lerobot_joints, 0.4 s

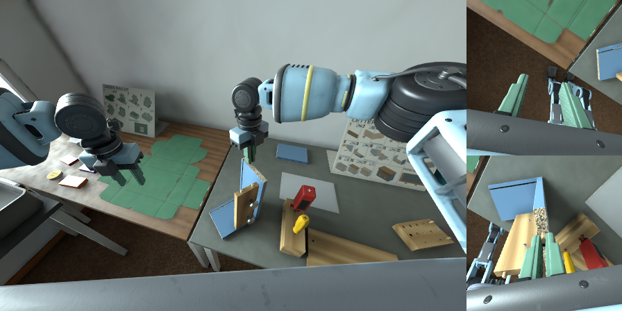R joints 117 16 -107 82 109 -87 29, 483 -79 1050, -13 -8 -99, 54 -84 0, 6. L joints 119 57 -104 117 97 -86 59, 406 272 1058, 0 1 -100, 0 -100 -1, 44. Torso joints 494. Base. Head -3 45. Camera 125 -4 1422, 71 -4 -70, -5 -100 0
{"right_j1.pos": 116.7, "right_j2.pos": 16.4, "right_j3.pos": -106.8, "right_j4.pos": 82.2, "right_j5.pos": 109.3, "right_j6.pos": -86.8, "right_j7.pos": 29.1, "right_grip.pos": 6, "left_j1.pos": 119.0, "left_j2.pos": 57.4, "left_j3.pos": -103.9, "left_j4.pos": 117.3, "left_j5.pos": 97.3, "left_j6.pos": -86.1, "left_j7.pos": 58.8, "left_grip.pos": 40, "t1.pos": 494.5, "forward.pos": 0.0, "left.pos": 0.0, "turn_left.pos": 0.0, "pan.pos": -3.0, "tilt.pos": 44.6}

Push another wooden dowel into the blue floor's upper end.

{"right_j1.pos": 116.0, "right_j2.pos": 16.3, "right_j3.pos": -107.0, "right_j4.pos": 82.2, "right_j5.pos": 108.7, "right_j6.pos": -86.3, "right_j7.pos": 29.2, "right_grip.pos": 0, "left_j1.pos": 119.0, "left_j2.pos": 57.4, "left_j3.pos": -103.9, "left_j4.pos": 117.2, "left_j5.pos": 97.4, "left_j6.pos": -86.2, "left_j7.pos": 58.8, "left_grip.pos": 40, "t1.pos": 494.2, "forward.pos": 0.1, "left.pos": 0.1, "turn_left.pos": 0.0, "pan.pos": -3.0, "tilt.pos": 44.6}
